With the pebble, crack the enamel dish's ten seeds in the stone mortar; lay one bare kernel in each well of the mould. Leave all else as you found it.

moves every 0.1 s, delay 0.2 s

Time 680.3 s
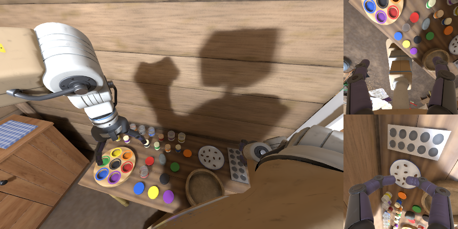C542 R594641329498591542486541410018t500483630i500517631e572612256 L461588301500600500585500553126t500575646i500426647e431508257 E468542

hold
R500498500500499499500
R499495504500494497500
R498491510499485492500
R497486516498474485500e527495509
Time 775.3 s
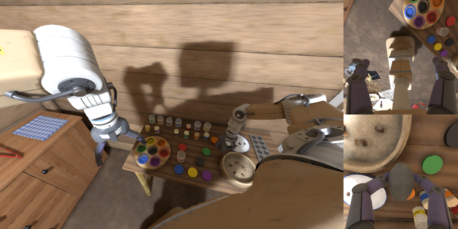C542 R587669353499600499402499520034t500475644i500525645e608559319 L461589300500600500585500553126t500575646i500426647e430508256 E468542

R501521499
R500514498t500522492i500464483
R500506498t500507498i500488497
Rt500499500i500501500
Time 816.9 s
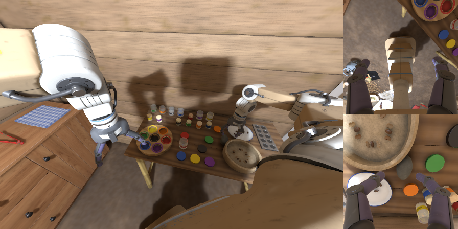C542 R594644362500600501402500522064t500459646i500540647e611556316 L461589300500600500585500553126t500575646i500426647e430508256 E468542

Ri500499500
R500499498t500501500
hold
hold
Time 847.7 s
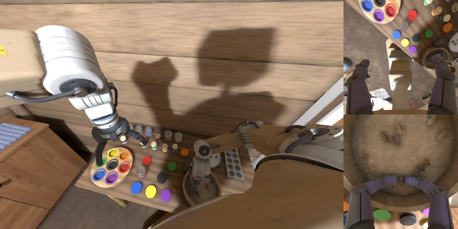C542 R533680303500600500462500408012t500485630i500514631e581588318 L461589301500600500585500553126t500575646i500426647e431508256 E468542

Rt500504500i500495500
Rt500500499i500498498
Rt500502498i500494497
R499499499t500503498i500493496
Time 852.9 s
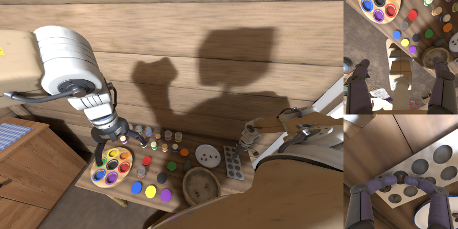C542 R610684347500600500428500431013t500485630i500514631e609568314 L461589301500600500585500553126t500575646i500426647e430508256 E468542

R492478492500497500500
R478477481500492500500
R464479471500486500500
R456483465500481500500
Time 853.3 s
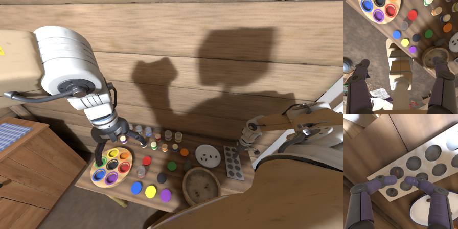C542 R607678345500600500430500428013t500485630i500514631e612563313 L461589300500600500585500553126t500575646i500426647e430508256 E468542

R454488464500477501500
R452491462499474501500
R452493461499473500500e492509506
R451495461500473500500e488515508
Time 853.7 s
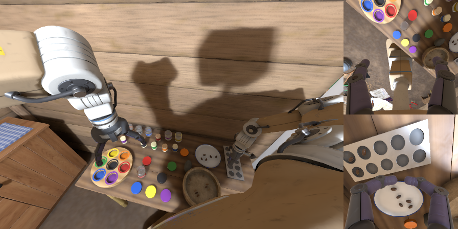C542 R589672330500600500455501411013t500485630i500514631e616556312 L461589301500600500585500553126t500575646i500426647e430508256 E468542

R452496462500474500500e486521508
R453497462499475500500e480526510
R454497463500477500500
R460497467500482500500
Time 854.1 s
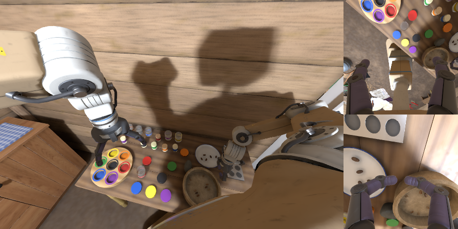C542 R567670314500600500494500400013t500485630i500514631e611563314 L461589301500600500585500553126t500575646i500426647e430508256 E468542

R466498473500487500500
R473499478499491500500
R480499483499494500500
R490499491500497500500
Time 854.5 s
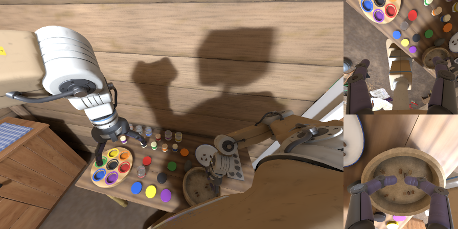C542 R551670301500600500520500402013t500485630i500514631e599575318 L461589301500600500585500553126t500575646i500426647e430508256 E468542

hold
hold
hold
hold
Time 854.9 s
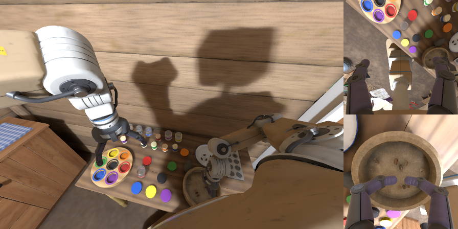C542 R547670298500600500524500403013t500485630i500514631e594580319 L461589301500600500585500553126t500575646i500426647e431508257 E468542

hold
hold
hold
hold
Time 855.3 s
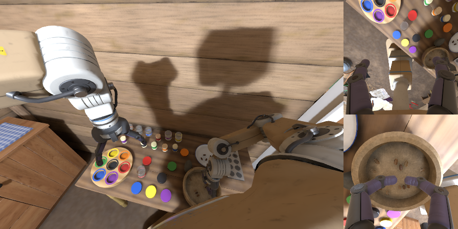C542 R547670298500600500524500403013t500485630i500514631e594580319 L461589301500600500585500553126t500575646i500426647e430508257 E468542

R496511496500496500500
R492523495500493500500
R494522496500495500500
R498515497
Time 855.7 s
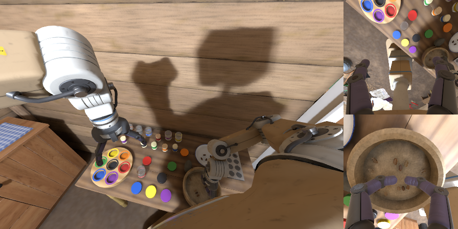C542 R546674297500600500527500404013t500485630i500514631e593581318 L461589301500600500585500553126t500575646i500426647e430508257 E468542

R503507499
R508501501
R509499502
R509499502
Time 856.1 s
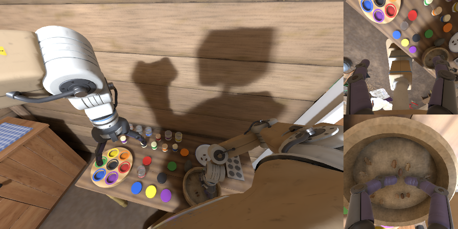C542 R546680297500600500530500405013t500485630i500514631e592584316 L461589301500600500585500553126t500575646i500426647e430508257 E468542

hold
hold
hold
Rt500506500i500495500
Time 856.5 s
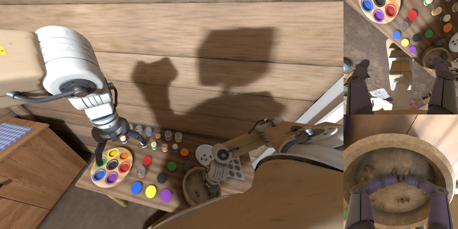C542 R549680298500600500530500405013t500485630i500514631e595582316 L461589301500600500585500553126t500575646i500426647e430508257 E468542

hold
Ri500495500
Rt500504500i500494500
Rt500500499i500498498
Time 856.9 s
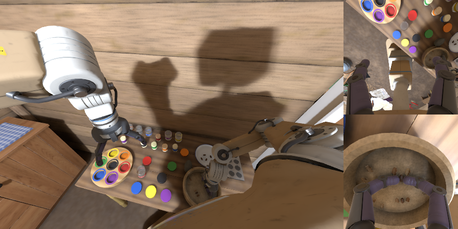C542 R549680298500600500530500405006t500489630i500512631e595582316 L461589301500600500585500553126t500575646i500426647e430508257 E468542

Rt500501498i500495496
Rt500503496i500492494
Rt500503498i500495497
R504499500t500504498i500494497
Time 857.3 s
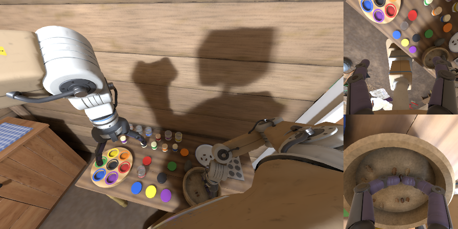C542 R549680298500600500530500405002t500490630i500509630e595582316 L461589301500600500585500553126t500575646i500426647e430508257 E468542

R510498501
R510496501i500493496
R504493501t500504498i500492496
R500488499
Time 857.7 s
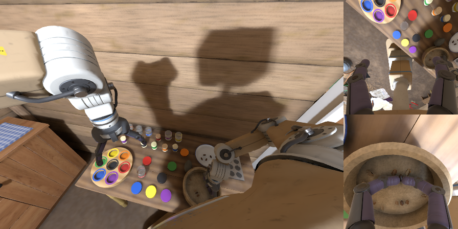C542 R552680299500600500530500405002t500490629i500509630e597581315 L461589301500600500585500553126t500575646i500426647e430508257 E468542

R497482498
R497484498
R498492499
hold
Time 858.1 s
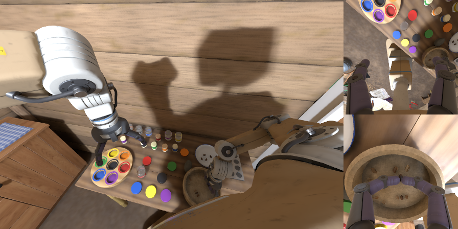C542 R552675299499600500530500405002t500490630i500509630e598578316 L461589301500600500585500553126t500575646i500426647e430508256 E468542

hold
hold
hold
R503490502500501500500
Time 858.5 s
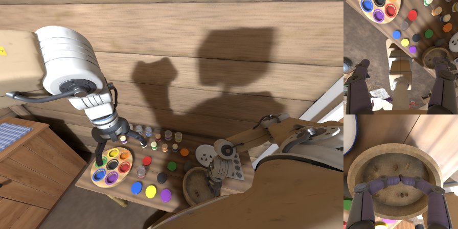C542 R552673299500600500530500405002t500490630i500509630e598578317 L461589301500600500585500553126t500575646i500426647e430508257 E468542

R509482508500505500500
R522486521500514499500
R534495534500525499500
R540502540500533500500
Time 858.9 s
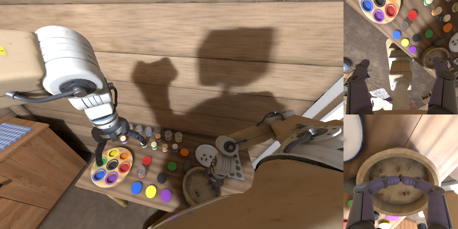C542 R553670301500600500527500404002t500490630i500509630e600575317 L461589301500600500585500553126t500575646i500426647e430508257 E468542

R540504540501537500500
R537505538501539500500
R535506537501539500500
R537508537500540500500
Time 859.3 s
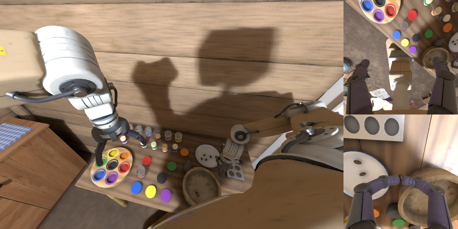C542 R569670317500600499481500402002t500490630i500509630e610563315 L461589301500600500585500553126t500575646i500426647e430508256 E468542

R536508536500538500500
R537510537501536500500
R534512535501531500500
R530512529501523499500
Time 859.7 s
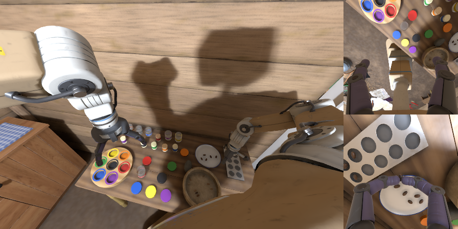C542 R587675336500600499424499435002t500490630i500509630e613561313 L461589301500600500585500553126t500575646i500426647e430508256 E468542

R521512521501514499500
R513512512501508499500
R505510503
R501506499
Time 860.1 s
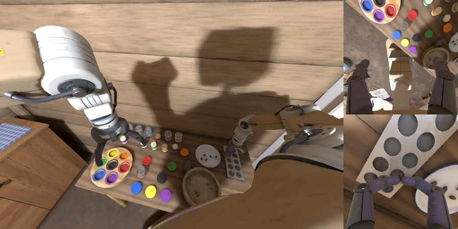C542 R598680348500600499408499460002t500490630i500509630e608566315 L461589300500600500585500553126t500575646i500426647e430508256 E468542

hold
hold
hold
hold
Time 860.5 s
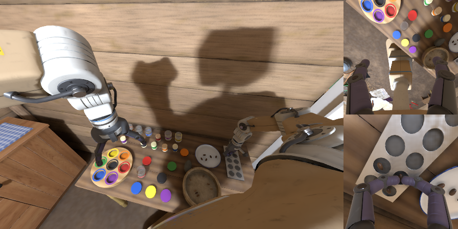C542 R600684349500600500408500462002t500490630i500509630e606570315 L461589300500600500585500553126t500575646i500426647e430508256 E468542

Ri500494497
Rt500502499i500497499
Rt500499500i500501500
Rt500497500i500503500
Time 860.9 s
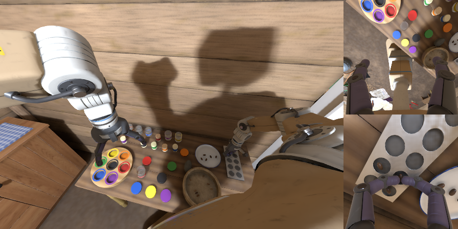C542 R600684349500600500408500462002t500490630i500509630e606570315 L461589300500600500585500553126t500575646i500426647e430508256 E468542

Rt500495500i500505500
hold
hold
hold
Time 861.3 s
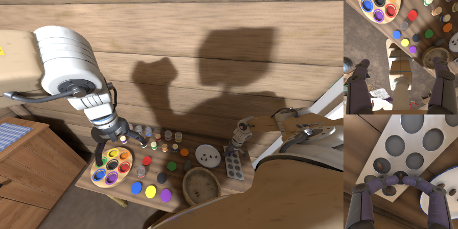C542 R600684349500600500408500462009t500487630i500512631e606570315 L461589300500600500585500553126t500575646i500426647e430508256 E468542

Ri500501500
hold
R499496498
R497487496500501501500
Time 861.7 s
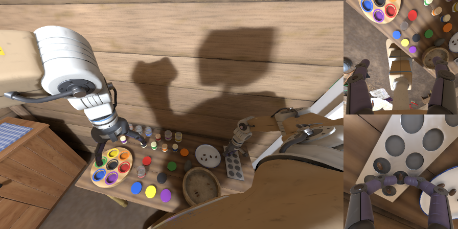C542 R600684349500600500408500462012t500485630i500514631e606570315 L461589300500600500585500553126t500575646i500426647e430508256 E468542

R494476493500504500500
R483471482500512500500e513477499
R468473470500519500500
R459478462500526500500
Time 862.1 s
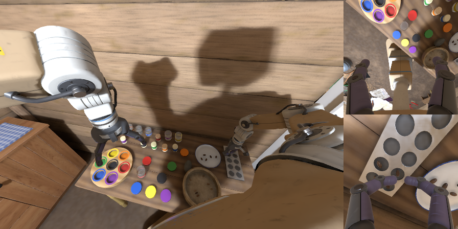C542 R597677347500600500406500467013t500485630i500514631e609565314 L461589300500600500585500553126t500575646i500426647e430508256 E468542

R454484458500532501500
R453489457499535501500
R452492456499537501500
R453495457499538500500
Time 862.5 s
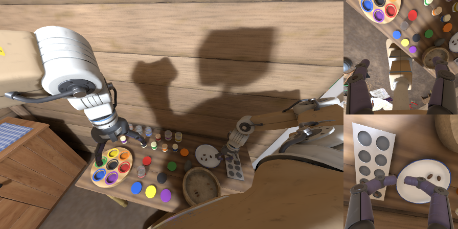C542 R579669331500600501400500508013t500485630i500514631e614559313 L461589301500600500585500553126t500575646i500426647e430508256 E468542

R452497456500539500500
R453499457500536500500
R455500457499533500500e464537507
R458501461499529500500e459536506
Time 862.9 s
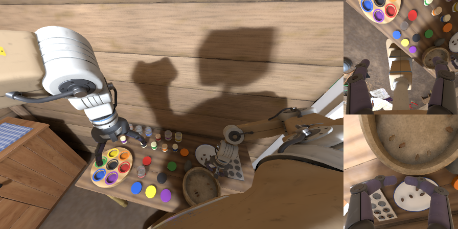C542 R559668312500600501420500560013t500485630i500514631e608569315 L461589301500600500585500553126t500575646i500426647e430508256 E468542

R464501468500522500500e457528507
R471502473500515500500e460519508
R478502479500510500500e466511507
R488501488500506500500e480505504
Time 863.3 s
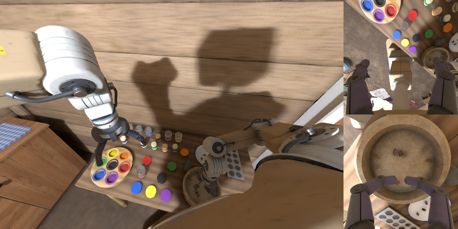C542 R542669297500600500448500585013t500485630i500514631e591584317 L461589301500600500585500553126t500575646i500426647e430508257 E468542

hold
R500499498
hold
hold
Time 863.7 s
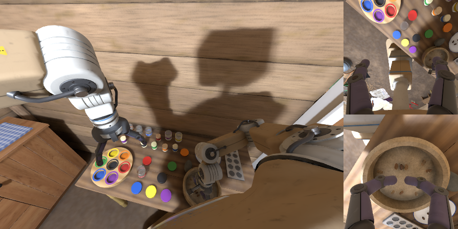C542 R538669293500600500454500589013t500485630i500514631e582587319 L461589301500600500585500553126t500575646i500426647e431508257 E468542

hold
hold
R502511500500501500500
R505523502
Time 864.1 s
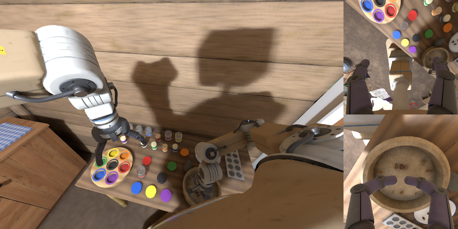C542 R538670293500600500454500589013t500485630i500514631e582587319 L461589301500600500585500553126t500575646i500426647e431508257 E468542

R505523502500501500500
R502516501
R496507497
R491501495501500500500
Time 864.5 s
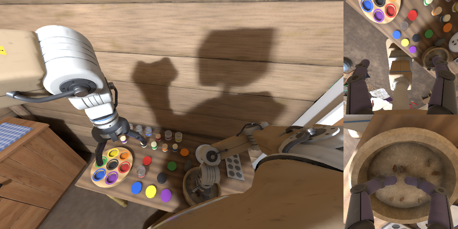C542 R539678294500600499455500589013t500485630i500514631e585588316 L461589301500600500585500553126t500575646i500426647e430508257 E468542

R491499494
R492499495
R495499496
hold
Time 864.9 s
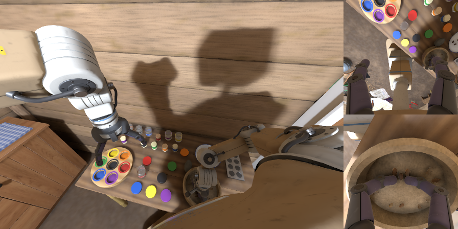C542 R536680292500600500455500589013t500485630i500514631e583591315 L461589301500600500585500553126t500575646i500426647e431508257 E468542

hold
Rt500505500i500495500
hold
Ri500495500
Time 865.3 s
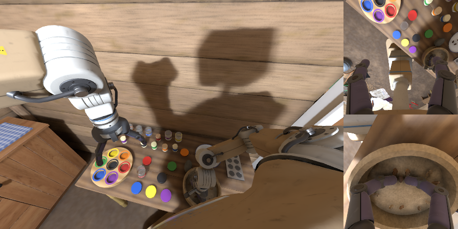C542 R535680292500600500455500589013t500485630i500514631e582591315 L461589301500600500585500553126t500575646i500426647e431508257 E468542

Rt500503501i500495500
Rt500499500i500499499
Rt500501499i500495498
R499499499t500503498i500494497
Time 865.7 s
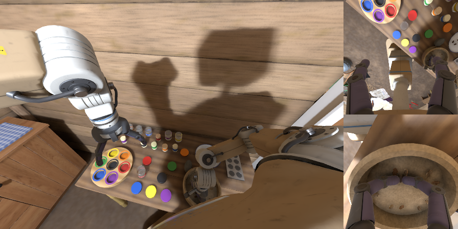C542 R535680292500600500455500589003t500490630i500510631e582591315 L461589301500600500585500553126t500575646i500426647e431508257 E468542

R496499497i500494497
R493498495
R494495496
R498491499t500504498i500494497
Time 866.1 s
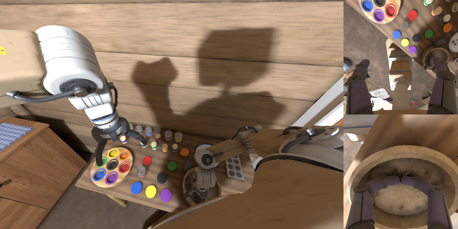C542 R534680292500600500455500589002t500490630i500508630e581592315 L461589301500600500585500553126t500575646i500426647e431508257 E468542

R502485500i500493496
R503482500
R502487499t500505497i500492495
hold
